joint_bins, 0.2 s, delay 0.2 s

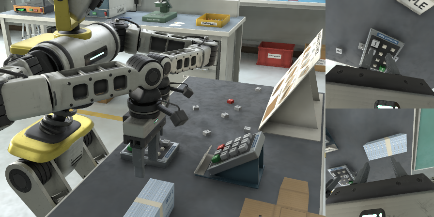R joints 114 61 -105 120 -77 89 -123, 369 -242 141, 0 0 -100, 0 -100 0, 60. L joints 80 19 -84 123 -97 97 -67, 287 15 65, 0 -1 -100, 18 -98 1, 36. Torso joints 355. Base. Camera 670 -878 588, -35 84 -41, 93 38 -1

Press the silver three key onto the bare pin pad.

128 128 128 128 128 128 128 139 124 170 136 133 132 125 141 83 128 128 128 128
